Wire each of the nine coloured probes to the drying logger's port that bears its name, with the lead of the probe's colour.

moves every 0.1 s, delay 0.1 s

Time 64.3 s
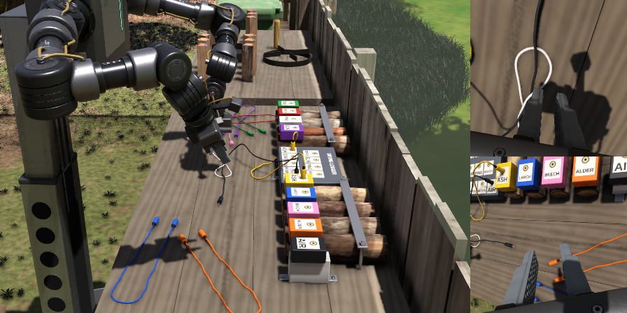C524 R492641560536585539527531409027e411582508 L481698683499600500400499503014e490601736

L500531494
L500527497
L500521499
L500513500
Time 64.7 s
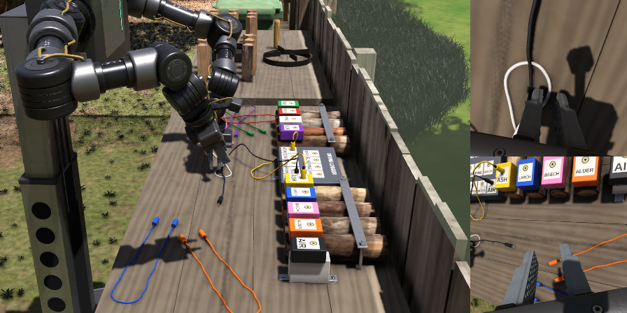C524 R492641560536585539527531409027e411582508 L481709682499600500400499503014e488609734

L500508500
L500503500
hold
hold
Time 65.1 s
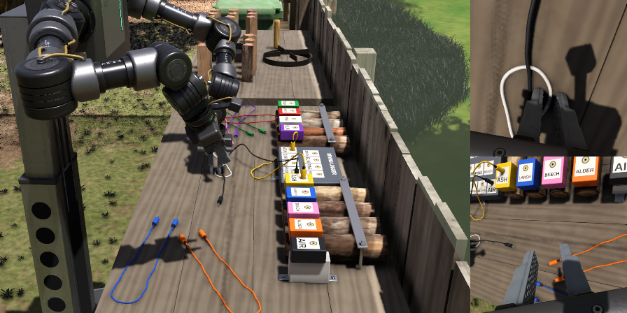C524 R492641560536585539527531409027e411582508 L481711681500600500400500503014e487610733

L500500500500500500485
hold
hold
hold
hold
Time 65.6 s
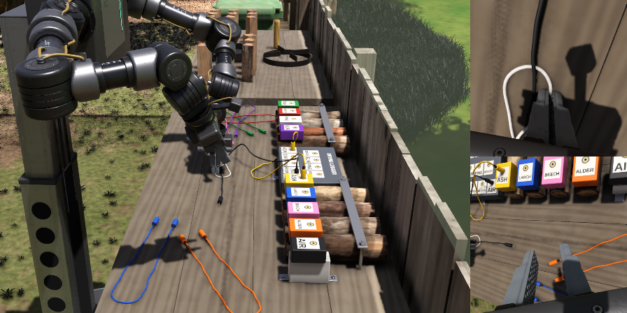C524 R492641560536585539527531409027e411582508 L481711681500600500400499503002e487610733

hold
hold
hold
L499496500
L499491499
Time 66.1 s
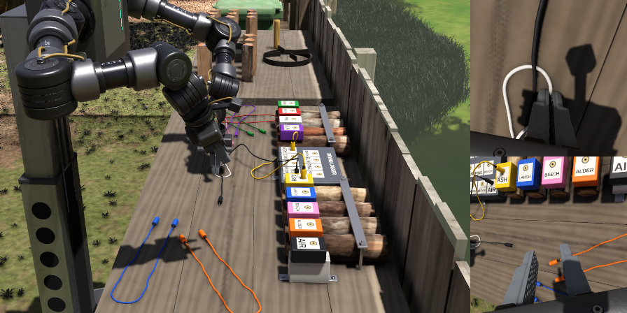C524 R492641560536585539527531409027e411582508 L481711681499600500400499503002e487610733

L495487493
L490486485499500500500
L483489474498500500500
L478493466496500500500
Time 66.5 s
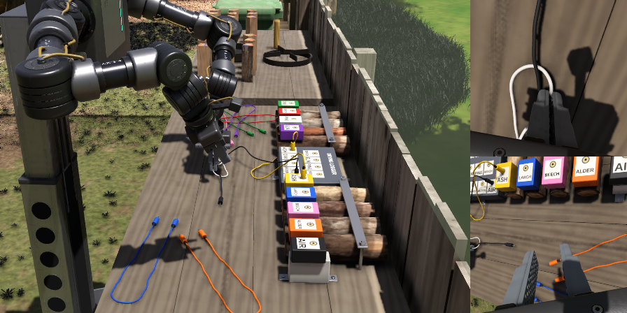C524 R492641560536585539527531409027e411582508 L478706677500600499400500503002e488608730

L474495460494500500500e497505476
L474495460492500500500e496506480
L474496460490500501500e494509484
L473496459488500501500e493512488
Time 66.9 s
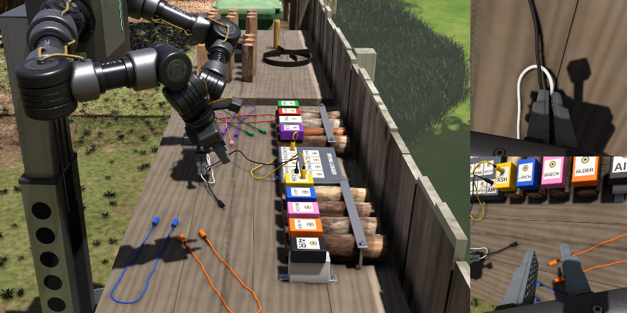C524 R492641560536585539527531409027e411582508 L468704662500600490400500503002e486611721

L473493459486500501500
L473490460486500500500
L473486461485500500500
L474482461485500500500
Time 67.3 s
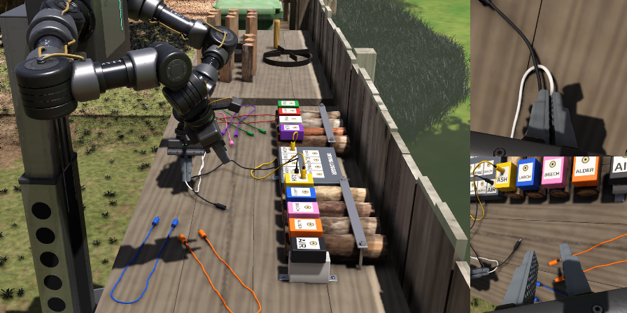C524 R492641560536585539527531409027e411582508 L457701645499596473400500503002e484616717

L474480463485500501500
L475480464486500501500
L474480463488500501500
L474479463490500500500
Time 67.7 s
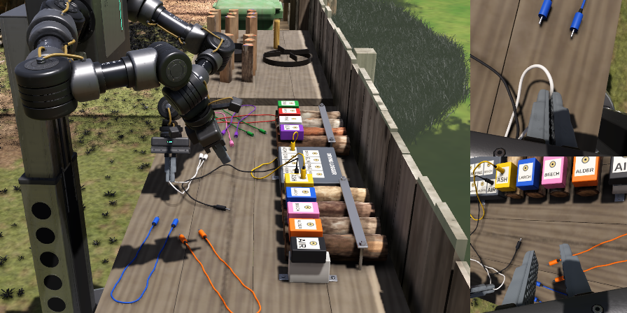C524 R492641560536585539527531409027e411582508 L447694630498589454400499503002e481620714

L475480465492500500500
L478482468493500500500
L483486475495500500500
L488490483
